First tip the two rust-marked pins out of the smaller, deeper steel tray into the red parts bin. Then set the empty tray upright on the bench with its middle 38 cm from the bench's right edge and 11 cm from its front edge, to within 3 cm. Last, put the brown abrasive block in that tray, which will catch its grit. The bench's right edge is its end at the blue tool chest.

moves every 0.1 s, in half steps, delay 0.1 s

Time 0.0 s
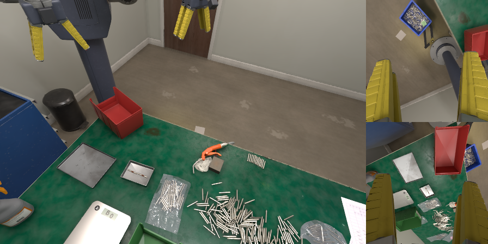C549 R407583391500600500578500562110e324529368 L517579434500600500422500438110e443475434

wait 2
R504502497501504498500
R513508493502508496500
R520512488500512496500
R526516485501518494500e508512498
R534520479503524490500e509516496
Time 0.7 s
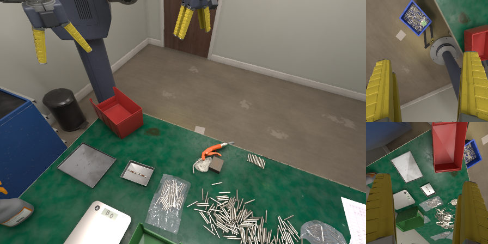C549 R410585390503600501583497556110e325531368 L517579434500600500422500438110e443475434

R539524473504528488500e510524494
R546530470505532487500e511530492
R550534466506538485500e513534493
R555538461506542485500e515540492
R558542459507546483500e517544493
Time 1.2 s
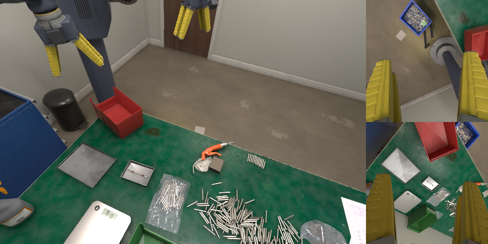C549 R422593382514599503595486529110e328538366 L517579434500600500422500438110e443475434

R560548455509548482500e515548492
R560554451510552481500e514550494
R562558447513556480500e516554495
R562560447513556480500e518556496
R559564445515558481500e517558498
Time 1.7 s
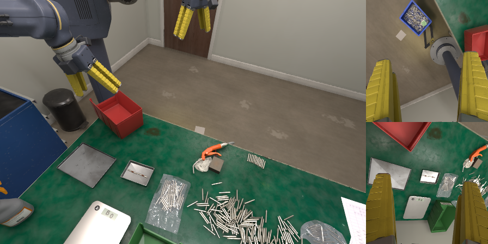C549 R439607369531595503593470480110e334550365 L517579434500600500422500438110e443475433

R555568443518560480500e516560500
R552570444518560480500e517562502
R550572445518558480500e516562504
R544574447518558478500e515560506
R539576448518556478500e514560508
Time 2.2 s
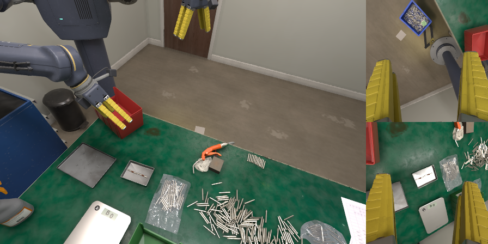C549 R453625354546589497563465430110e340566365 L517579434500600500422500438110e443475433

R534574453519554481500e513560509
R530574457519552481500e514558512
R526572460519548481500e512556511
R520568463519546481500e511552513
R515564467518542483500e509548514
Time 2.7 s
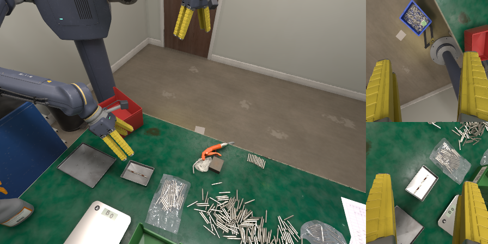C549 R461645342557581489517475405110e345581368 L517579434500600500422500438110e443475434

R514560474516538483500e509546514
R512556477516534483500e509542514
R508552481515530485500e507536513
R505546482511528488500e505532512
R505538487510524490500e506528510
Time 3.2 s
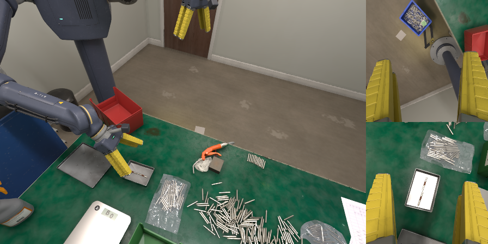C549 R464661335563575482483491402110e348592372 L517579434500600500422500438110e443475434

R503530490509518491500e504522509
R501526494508514493500e502518508
R501518494506510494500e502514505
R502512496502506496500e501508503
hold
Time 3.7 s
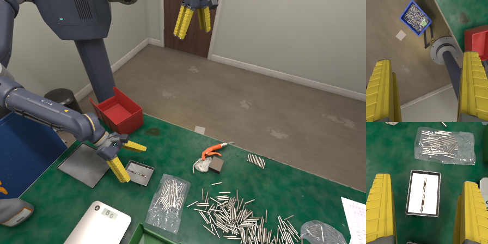C549 R465667333566572479469500405110e349598374 L517579434500600500422500438110e443475434

hold
R497520501
R499540502
R501552503
R499554502
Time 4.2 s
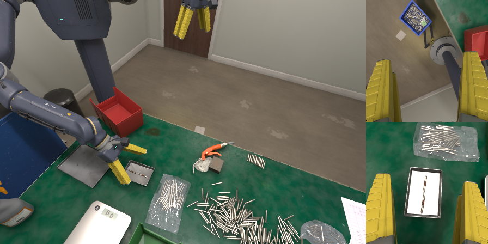C549 R465673333566572478468500405110e350601375 L517579434500600500422500438110e443475434

R499550502
R500542500500500500460
R500530500500500500460
R500522500500500500460
hold
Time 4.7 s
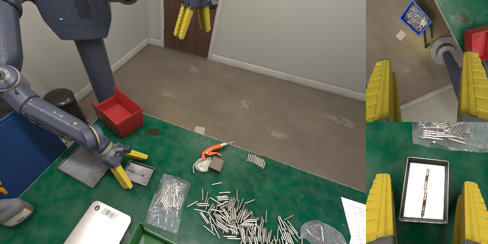C549 R465684334566572478469500405110e354609380 L517579434500600500422500438110e443475434

R500502500500500500460
R500500500500500500460
R500500500500500500490
R500500500500500500490
R500500500500500500490
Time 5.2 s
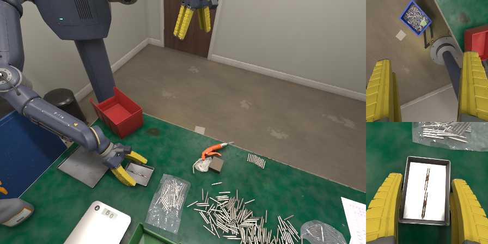C549 R465685334566572478469500405082e354609381 L517579434500600500422500438110e443475434

hold
hold
hold
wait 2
R500480500
R500456500500502500500
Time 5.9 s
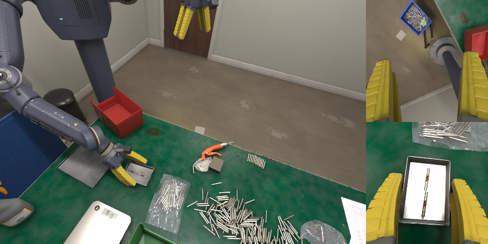C549 R465685334566572478469500405082e354609381 L517579434500600500422500438110e443475434

R501426503500508500500
R502408508500514500500
R501398514501518503500
R498398524503522504500
R489412542506526510500
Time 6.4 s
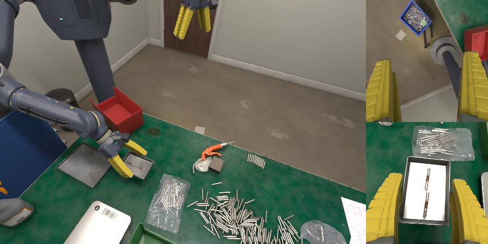C549 R465666335563572472460500409082e348598374 L517579434500600500422500438110e443475434

R480428562509530514500
R476446575511530517500
R473460581515530519500e525438491
R472472582518530521500
R472478582518528521500
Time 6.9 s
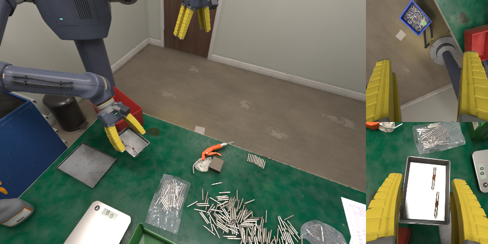C549 R460648352546581463437500422082e349583369 L517579434500600500422500438110e443475434

R471482584521528520500
R470484582521528520500
R470486582522528518500
R470490582523528517500
R472490582524526515500
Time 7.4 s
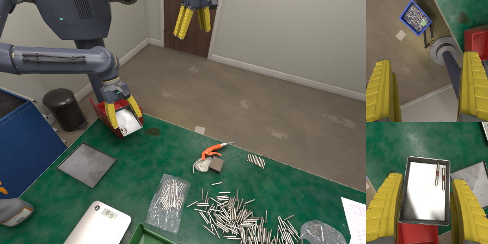C549 R452643373522593470419500442082e357573370 L517579434500600500422500438110e443475434

R471490580524526515500
R469490579526528514500
R470492577527528512500
R471492575526526511500
R472492574527526510500
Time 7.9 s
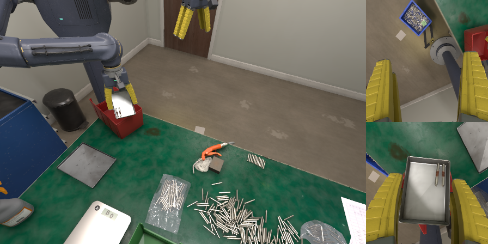C549 R444640394505599487407501464082e361573371 L517579434500600500422500438110e443475434

R469492574528528508500
R467492571527526505500
R470494565525524504500
R474496557523522503500
R480498542519516503500
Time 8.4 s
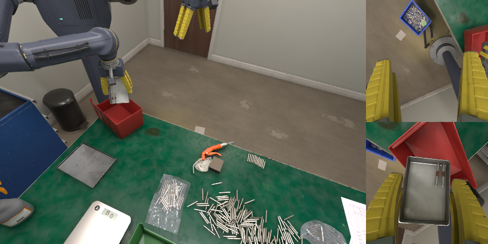C549 R436638413500600509401501488082e358582372 L517579434500600500422500438110e443475434

R486498526512510502500
R492498514506506501500
hold
hold
hold
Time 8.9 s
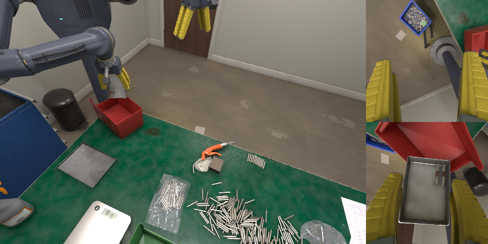C549 R433638419500598519400500498082e355587372 L517579434500600500422500438110e443475434

R501500498506500501500
R501500494513500500500
R499500488522500501500
R499500486530500500500
R501502485534500500500
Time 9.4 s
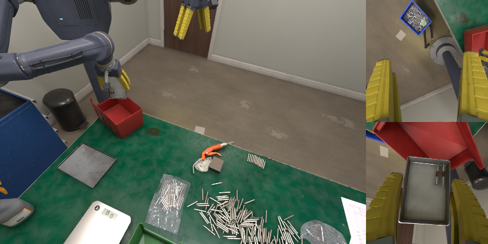C549 R433638418499595531400500498082e353590372 L517579434500600500422500438110e443475434

R502504483534500500500
R500506482536500501500
R499506481536500501500
R500508482534500500500
R500508482534500500500
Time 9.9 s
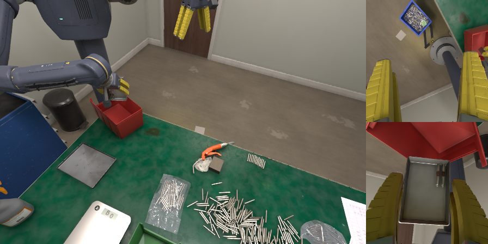C549 R433639413498580560400500497082e348597373 L517579434500600500422500438110e443475434

R500510484536500501500
R500512482534500500500
R501512485531500501500
R500512487529500502500
R500510487524500502500
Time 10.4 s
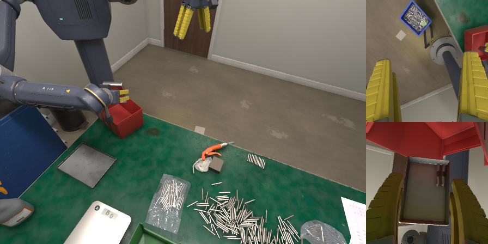C549 R433642409498557582400500497082e349603376 L517579434500600500422500438110e443475434

R499508488520500501500
R501506494515500501500
R500504496509500500500
R499502497504500500500
hold
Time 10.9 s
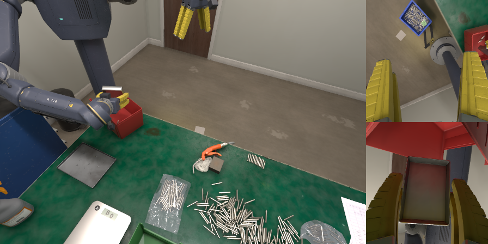C549 R433644406498544590400500497082e353605378 L517579434500600500422500438110e443475433

hold
hold
hold
R509496500496496500500
R518494500489488499500
